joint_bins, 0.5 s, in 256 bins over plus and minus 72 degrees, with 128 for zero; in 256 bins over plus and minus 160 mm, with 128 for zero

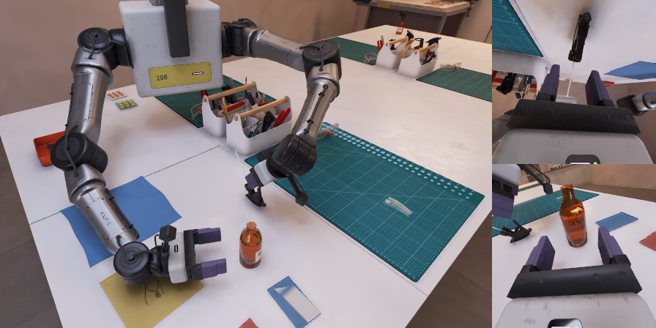R joints 60 18 -70 42 -17 60 -107, 687 -63 59, 16 99 0, 99 -16 0, 74. L joints 93 21 -114 70 136 -90 58, 528 104 96, -61 -19 -77, 30 -95 0, 46. Torso joints 272. Base. Camera 1089 -164 593, -75 30 -59, 37 93 2

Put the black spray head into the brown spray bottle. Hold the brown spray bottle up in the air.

129 125 128 126 128 127 128 201 127 127 127 127 128 129 127 124 128 128 128 128
